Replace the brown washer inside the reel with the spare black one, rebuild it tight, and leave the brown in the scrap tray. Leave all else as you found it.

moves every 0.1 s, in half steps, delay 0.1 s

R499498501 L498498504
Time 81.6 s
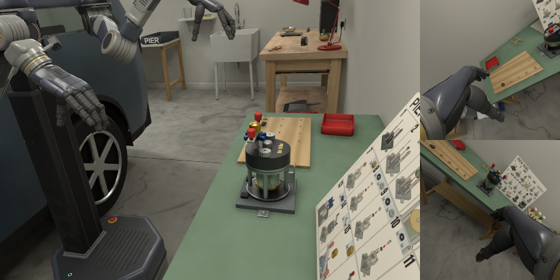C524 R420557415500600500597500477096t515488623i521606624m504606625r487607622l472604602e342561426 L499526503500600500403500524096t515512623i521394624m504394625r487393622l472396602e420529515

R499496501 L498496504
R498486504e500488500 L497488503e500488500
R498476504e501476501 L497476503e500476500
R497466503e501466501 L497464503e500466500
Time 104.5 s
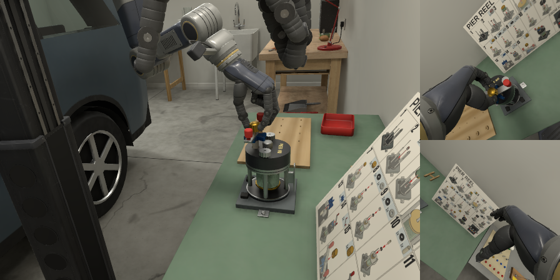C524 R500509314500600500600500492096t515488623i521606624m504606625r487607622l472604602e421513311 L519562406499600500404499527017t515471624i523439625m506439626r490458556l478459551e452535478

L497500503501398499500
L496498501501400499500
L496496501500436500500
L497498500500476500500
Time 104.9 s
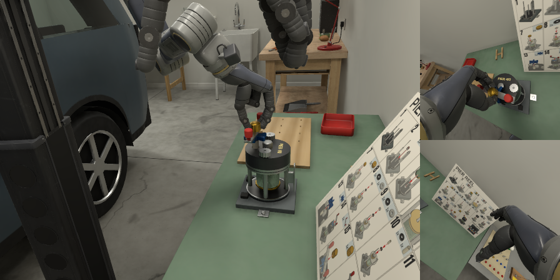C524 R500509314500600500600500492096t515488623i521606624m504606625r487607622l472604602e421513311 L519562406500600500411500455017t515471624i523439625m506439626r490458556l478458551e469531466

hold
hold
L497494503499504501500t501490498i500504499m500508497r500499500
L497492503500512500500t500497499i500501500m500503499
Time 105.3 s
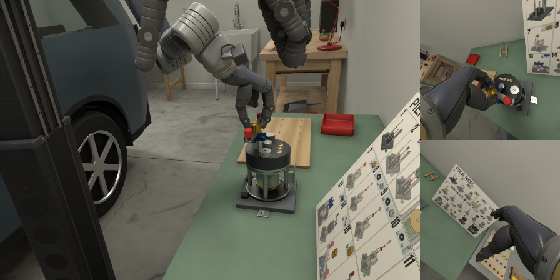C524 R500509314500600500600500492096t515488623i521606624m504606625r487607622l472604602e421513311 L519562406500600500411500454017t515471624i523439625m506439626r490458556l478458551e470530465

L499494501500550500500t499501500i500499500m500499500r500501500e475510538
L497496503499588501500t499502500i499498500m500498500r500501500
L496496504499602501500t499503500i500497500m500496500
L496498504499602499500t500503500i500496500m500496500
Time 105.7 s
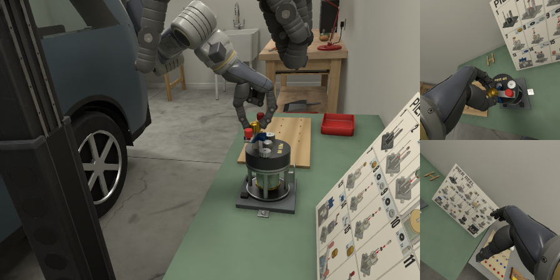C524 R500509314500600500600500492096t515488623i521606624m504606625r487607622l472604602e421513311 L519561406499600501400499507022t515473624i523436625m506436626r490458556l478458550e459534475

L497498500499600499500t500502500e444510524
L499498499499596499500
L500500500499598499500i500499500m500497500r500501502l500501502e517492531
L500500503499604499500i500499500m500498499r500501503l500502505
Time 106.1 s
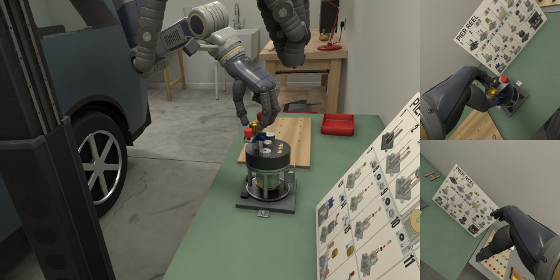C524 R500509314500600500600500492096t515488623i521606624m504606625r487607622l472604602e421513311 L518561406500600500424499565027t515475624i524433625m506433626r490458556l478458551e452535479

L500500506500610500500i500499500r500501507l500501504
L498500507500612500500i500499500r500501506l501501506
L497500506500610503500
L497498503500610503500r500500502l501501504
